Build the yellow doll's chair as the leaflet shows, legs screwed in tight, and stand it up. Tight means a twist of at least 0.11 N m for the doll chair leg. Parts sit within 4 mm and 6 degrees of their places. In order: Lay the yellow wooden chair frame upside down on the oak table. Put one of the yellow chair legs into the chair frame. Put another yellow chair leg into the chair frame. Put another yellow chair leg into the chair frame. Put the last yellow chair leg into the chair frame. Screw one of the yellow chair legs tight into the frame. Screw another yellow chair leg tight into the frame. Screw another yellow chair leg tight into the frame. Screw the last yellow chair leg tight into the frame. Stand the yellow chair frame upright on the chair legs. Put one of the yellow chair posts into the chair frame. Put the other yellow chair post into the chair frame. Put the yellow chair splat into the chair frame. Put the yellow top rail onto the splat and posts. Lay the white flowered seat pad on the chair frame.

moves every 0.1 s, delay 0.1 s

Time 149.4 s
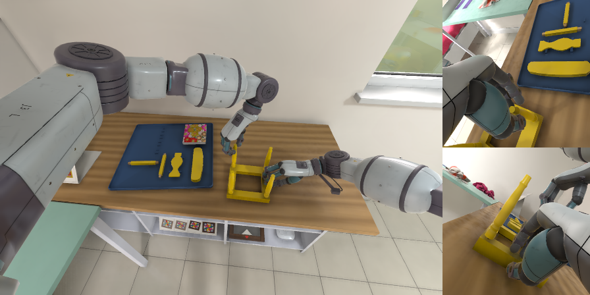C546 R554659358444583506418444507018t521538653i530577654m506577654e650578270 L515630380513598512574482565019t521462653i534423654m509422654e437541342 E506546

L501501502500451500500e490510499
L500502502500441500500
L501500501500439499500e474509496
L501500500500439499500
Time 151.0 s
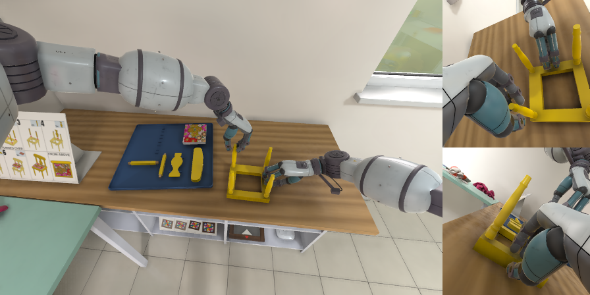C546 R554659358444583506418444506018t521538653i530577654m506577655e650578270 L513630379483598493408482464016t521460653i534423655m508424654e402530334 E506546

L501501501501466500500i500501500m501500500e492517498
L501500501501464500500e489538497
Rm501489496 L502500501501462500500e492550497
L502500502502459500500t500498500m500502500e499547498
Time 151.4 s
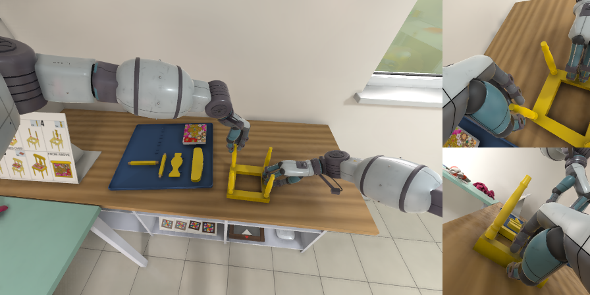C546 R554659358444583506418444506018t521538653i530577654m506577655e650578270 L514630379489598486437482424016t521460653i534424655m509424654e400535333 E506546

L501501501501455500500t500496500m500505500
Rm500490496 L501501501501452501500
L501500500501449501500t500496500m500505500e528510510
L501501499501445501500t500496500m500505500
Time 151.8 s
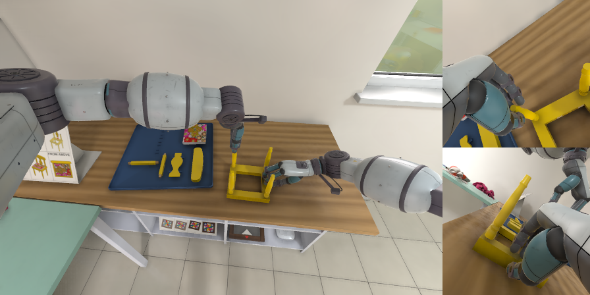C546 R554659358444583506418444507018t521538653i530577654m506577654e650578270 L514630379501598482497482402010t521457653i534424655m509428654e402549333 E506546

L501501500501442502500t500499500m499500500e540513512
L501501500500441502500t501496499i499503500m499501499
L502501500500458502500t501491497i499506499m499504498e532511507
Lt502485494i499508497m500507496
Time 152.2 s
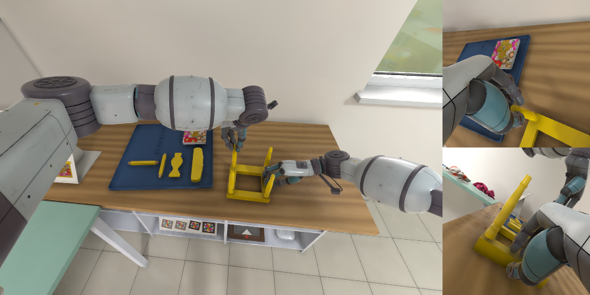C546 R554659358444583506418444506018t521538653i530577654m506577654e650578270 L515629379514598488570482431007t521455653i533426655m509430654e415555337 E506546

L500500501500514502500t502486495
L500501501499540502500i499507498m500506498e477487496
L500500501499555501500t501491498i499505499m500503500
L500500501499559500500t501489497i499506498m500503499e463485490
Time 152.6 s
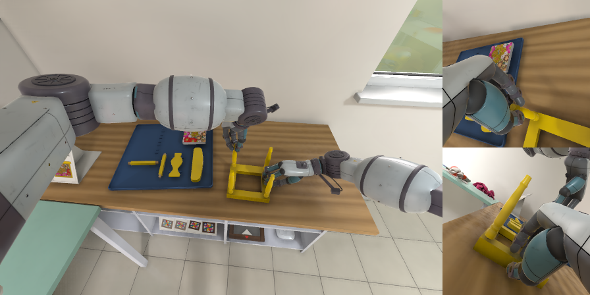C546 R554659358444583506418444506018t521538653i530577654m505577654e650578270 L515630379508599485548483414002t522453652i534427654m509433653e415554337 E506546

L500501501499557500500t501487496i499507498m500504498
L501501500499553499500t501486495i498508497e470490489
Rm501491497 L501501500499550499500m499505498e476487491
L500501500499547499500e482485494
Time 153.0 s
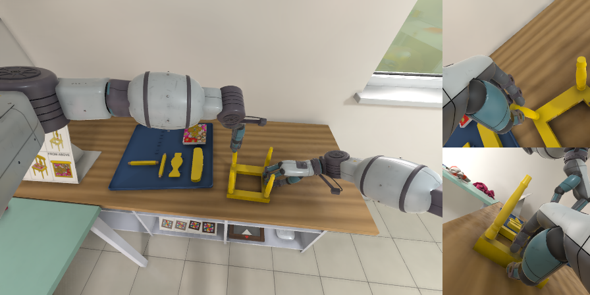C546 R554659358444583506418444506018t521538653i530577654m506577654e650578270 L515630379494598484472482406002t522452652i534427654m509434653e402548334 E506546

L499502500499544499500e489479497
L498502500498542499500e498466500
L498501500498539499500t500488496i498510497m500501499e504467502
L499502500499536499500e504484502
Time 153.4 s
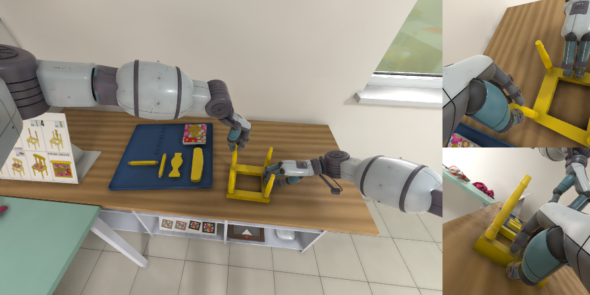C546 R554659358444583506418444507018t521538653i530577654m506577654e650578270 L514630379485598490421482441000t522451652i534426654m508436652e399538332 E506546

L499502500499535499500
Rm501491497 L499501499498536500500
Rm500491498 L500501499498537500500
L501501500499537500500e513518505
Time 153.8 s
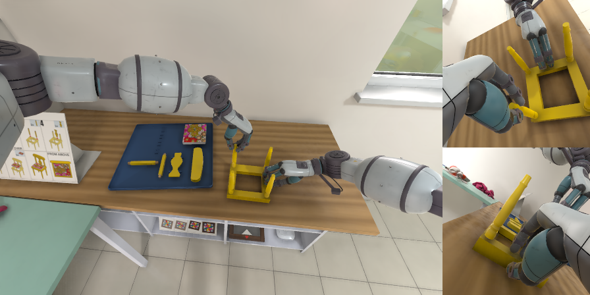C546 R554659358444583506418444507018t521538653i530577654m506577654e650578270 L513629379483599498402483487000t521450652i534426655m508435652e400537333 E506546

Rm500491498 L501501500499539501500
L501501500499543501500e524515508
L501500500499546501500
L501500500499550501500e535509510
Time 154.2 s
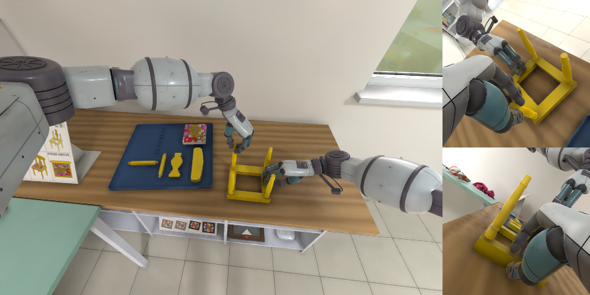C546 R554659358444583506418444506018t521538653i530577654m506577655e650578270 L514629380485599508412483544000t521450652i534426655m508436652e406544335 E506546

L501500501499555501500
L501500501499558501500e544500511
L501500501500560502500
L500500501501561502500e539491508
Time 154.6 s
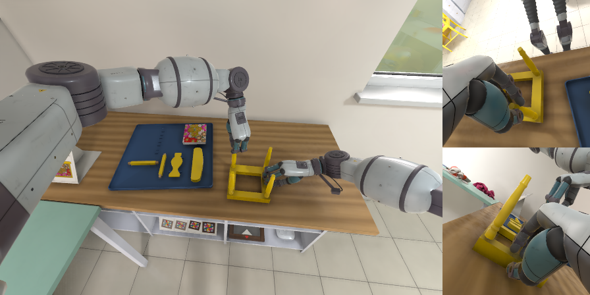C546 R554659358444583506418444506018t521538653i530577654m506577655e650578270 L514630380497599516470484594000t521450652i534426655m508436652e421548339 E506546

L499500501501561502500
L498500502501561502500i498511496m501501500e527486505
L498500502500560502500t501490497i498510497
Rm500490496 L497500503500542502500t500495499i499504499m500500501
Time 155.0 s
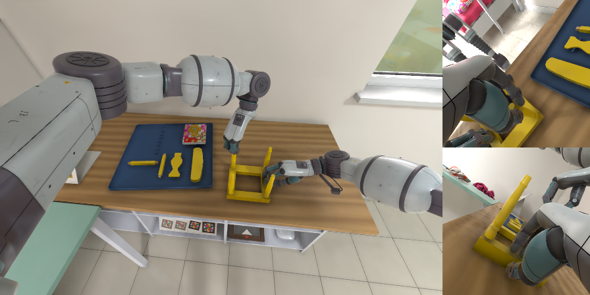C546 R554659358444582506418443506019t521538653i530577654m506578655e650578270 L515630380511598514554482582000t521451652i534426654m508436652e434545342 E506546

Rm500490496 L497501503501518502500t500499500i500499500m499500500
Lt500500499m500499500
Lt500500499i500499500m500498500
Rm500490496 Lt500500499i500498500m500497500
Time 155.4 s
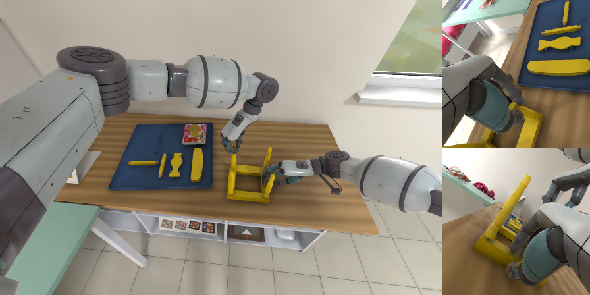C546 R554659358444583506418444506018t521538653i530577654m506578655e650578270 L515630380514598511575483564001t521453652i534425655m508437652e437543342 E506546

Lt500501500i500497500m500495500
L498500503t500503500i500496500m500493501
Rm501490496 Lm501492501
L498500503500496500500i500499500m501493502e499496500
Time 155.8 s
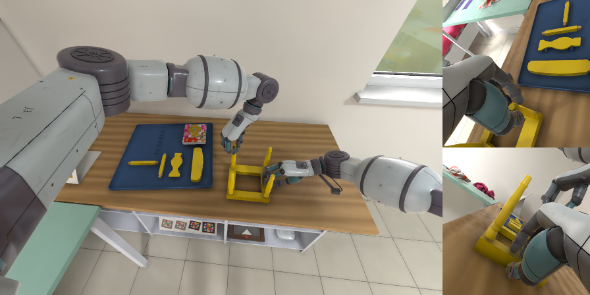C546 R554659358444583506418444506018t521538653i530577654m505577654e650578270 L515630380513599511575483564007t521455652i534422655m507433651e437543342 E506546

L498501502501477500500i500501500e496502500
L498501501501455500500i500503500m500496502
L498502501501443500500e482513497
L499501501500439500500m500499500e476509496
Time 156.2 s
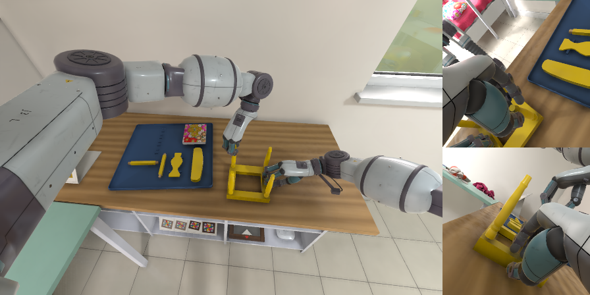C546 R554659358444583506418444507018t521538653i530577654m506578654e650578270 L514630380507598516542483589011t521456652i534423655m508427653e435544342 E506546

L501500501500438499500m500501500
Rm500490497 L501501501500438499500m500503499e462506493
L501501501501439499500m500504499
L500500501501440499500m500504499e456497489
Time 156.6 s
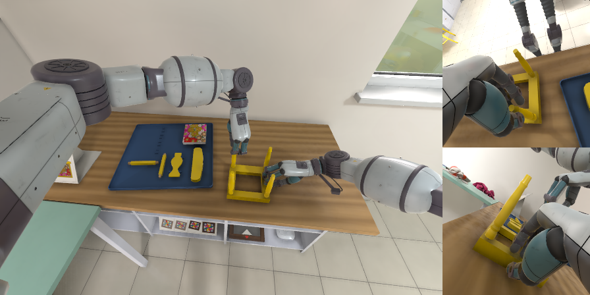C546 R554659358444583506418444507018t521538653i530577654m506577654e650578270 L514630380491598516458482589010t521456652i534424655m508427653e424547340 E506546

Rm501490497 L499501500500444498500m500504499
L499501501500449498500t500499500m500504499e463490489
Rm501490497 L499502501501452498500m500505498
L499501501501456498500m500506498e474483491
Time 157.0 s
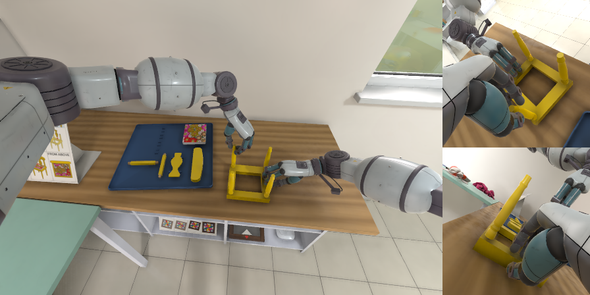C546 R554659358444583506418444507018t521538653i530577654m506578654e650578270 L514630379482598506408481535010t521456652i534424655m508427654e409545336 E506546

L498501501501460498500m500507497e481476493
L499500501501462499500e488470495
L500501501501463499500
L501500501501465498500e495478497
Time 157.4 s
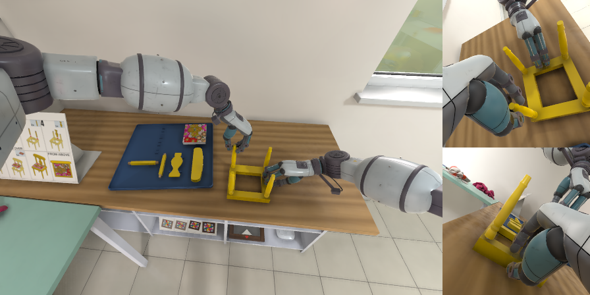C546 R554659358444583506418444507018t521538653i530577654m506577654e650578270 L513630379482598496404481479007t521455652i534423655m508432652e402535334 E506546

L501500501501466498500e493495497
L501499501501464499500e490519496
L502500501501461499500m499500500e489540496
L503499501501459499500m500499500e493551496
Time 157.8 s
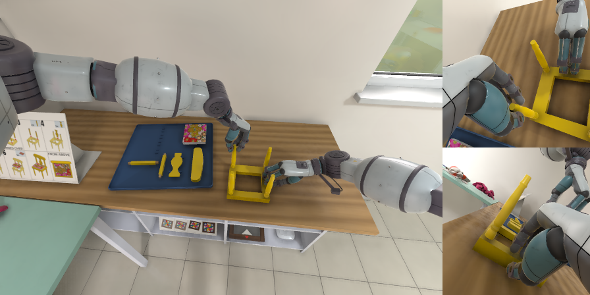C546 R554659358444583506418444507018t521538653i530577654m506577654e650578270 L513630379486598488426482435006t521455652i534423655m508434651e399534333 E506546

L503501500501457499500t500502501m501497503e501550497
Rm500491498 L502500501501453500500t501499501m502499503
L502500501501450500500
L502500501501446500500t500497501m500503501e529512510
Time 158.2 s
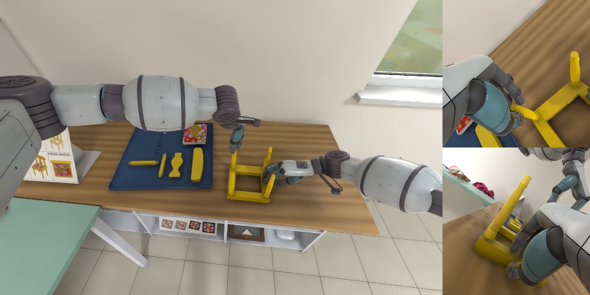C546 R554659358444583506418444507018t521538653i530577654m506576654e650578270 L514630379497598482480482404008t521456653i534424655m509431654e399552332 E506546

L502500501501443501500t500499500i500501500m500501500
L502500501501441501500t501493498i499504499m499503498e540514512
Rm500492497 L502501500501441501500t502487495i499507498m499505497
L502500500501459501500t502484494i499507497m499507496
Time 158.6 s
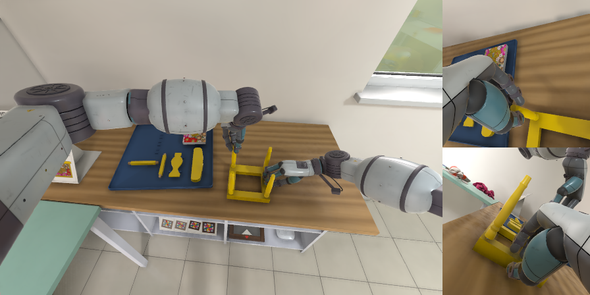C546 R554659358444583506418444507018t521538653i530577654m506577655e650578270 L514630378511598485557481420005t520454653i533426654m509433654e411558335 E506546

L502500501501485502500t503485495i499507498
L501500503501516501500t504487496i498508498m500503499e494489500
L501500503500542501500
L500500503499555500500i498509497e465481492
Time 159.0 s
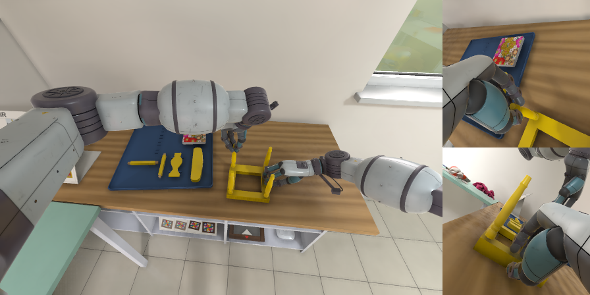C546 R554659358444583506418444507018t521538653i530577654m505577654e650578270 L514630378511599487562483423000t520451652i534426654m508437652e417560337 E506546

L500501502499558500500i499510497
L501501501499556499500e464487489
L502501500499553498500
L502501500499551498500e475488491
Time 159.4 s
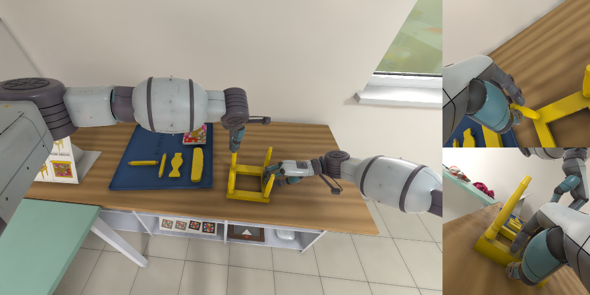C546 R554659358444583506418444507018t521538653i530577654m505577654e650578270 L514630379496598483487482402000t520451652i534426654m508437652e404554333 E506546

Rm501493498 L501501500499547498500e482483494
L500501500498544498500e489479497
L500501500498541499500e497470501
L500501499498538499500e503470503
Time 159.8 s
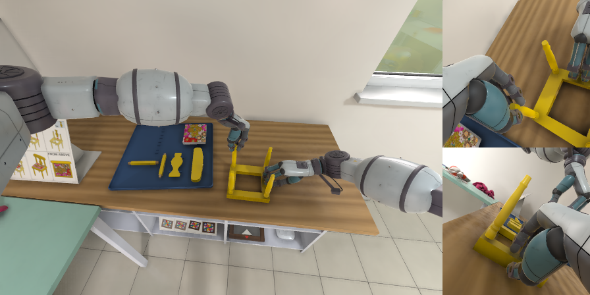C546 R554659358444583506418444507018t521538653i530577654m506577654e650578270 L513630379486598489428482433000t520451652i535426655m508437652e397547331 E506546

L500501499498536499500t504487496i497511496m500502500
Rm500493499 L500502499498536499500e504504502
L500502499499537499500e507509503
L501501499499538500500e512508505
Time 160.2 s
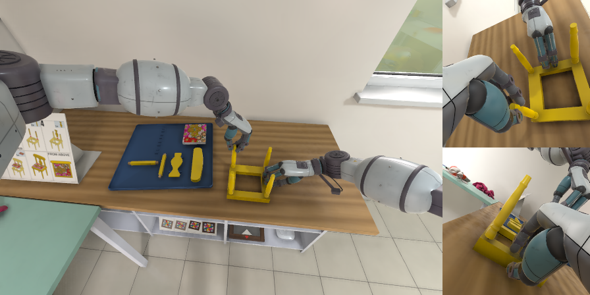C546 R554659358444583506418444507018t521538653i530577654m506577654e650578270 L513630379483599497404483478000t519451652i534426655m508437653e398541332 E506546

L501501499498538500500
L501501500498541501500e522514508
L501501500499544501500
L501501500499548501500e531510510
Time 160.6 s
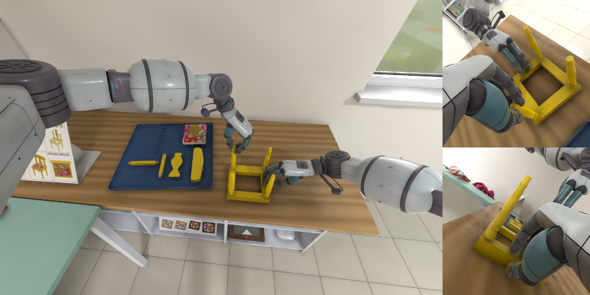C546 R554659358444583506418444507018t521538653i530577654m506577655e650578270 L513630379484599507408483535000t519451652i534426654m508438653e404545334 E506546

L501500500499552501500
L501500501499556501500e543502512
L501500502500559502500
L500500502500561502500e542493509
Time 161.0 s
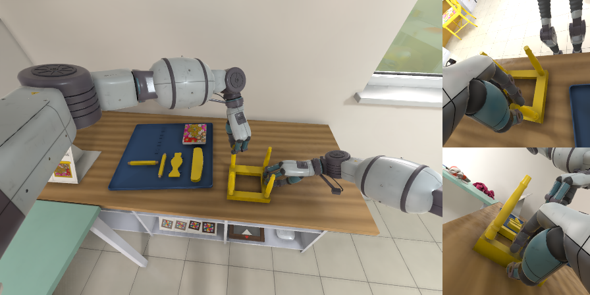C546 R554659358444583506418444506018t521538653i530577654m506577655e650578270 L514630380494599516458483589000t520451652i534426654m508438653e418549338 E506546

Rm500493497 L500500501500561502500
L499500502500561502500t505487496i498512496m501500500e531488505
L498500503501561502500
L498501503501555502500t504490497i498509497m500501500e516484503
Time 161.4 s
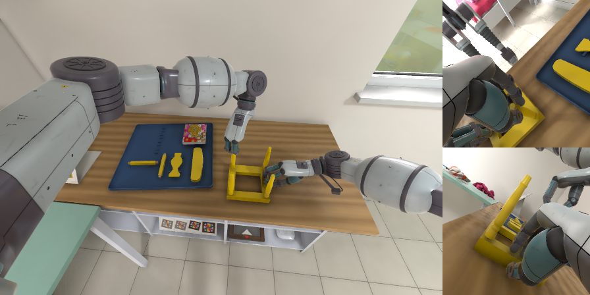C546 R554659358444583506418444507018t521538653i530577654m505578654e650578270 L514630380509598515543482589000t520451652i534426655m509437653e432547341 E506546

Rm501492498 L498501502501532502500t501497499i499503499m499501500
Lt499500500i500499500m499500500
Lt500501500m500499500
Li500499500m500498500
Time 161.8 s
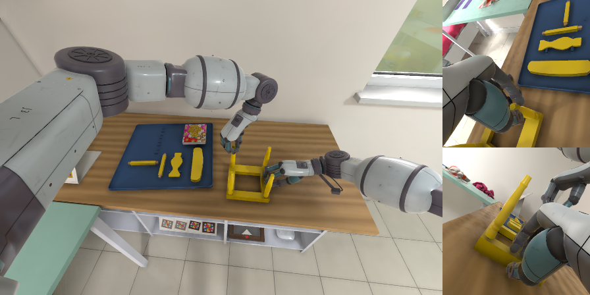C546 R554659358444583506418444507018t521538653i530577654m506578654e650578270 L514630379514598511574482564001t519453653i534425655m508438653e435543342 E506546

Lt500501499m500497500
Lt500503500i500496500m500494501
Lt501506500i500494500m501488502
Lt501506500m501483502
Lt501504500i500499500m502484502
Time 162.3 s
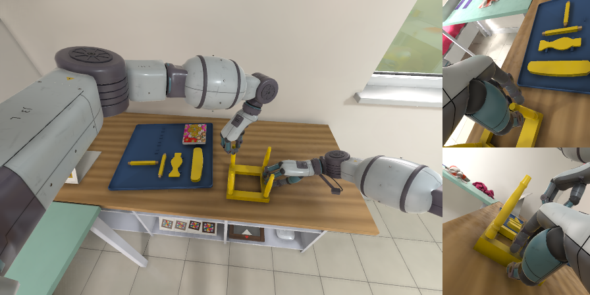C546 R554659358444583506418444507018t521538653i530577654m506578655e650578270 L514630379513598511574483565008t520456653i534421655m508434652e436543342 E506546

Rm500491497 L499501502500491500500t501502501i500502500m502488502
L500500501500469500500i500503500m500499501
Rm500492498 L500501500500449500500i500503500m500504500e488512498
L500502499500441499500i500503500m499506500
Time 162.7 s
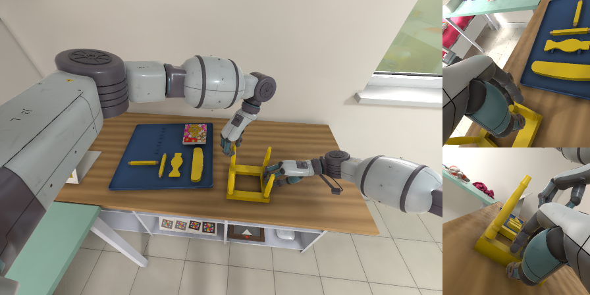C546 R554659358444583506418444507018t521538653i530577654m506577654e650578270 L514630380510598514561483577021t521460653i534421655m510417655e435545342 E506546

Rm501492498 L501501500500439499500e473509495
L501501500500439499500m500502500
L501500501500439499500e462504492
L501501500500440499500
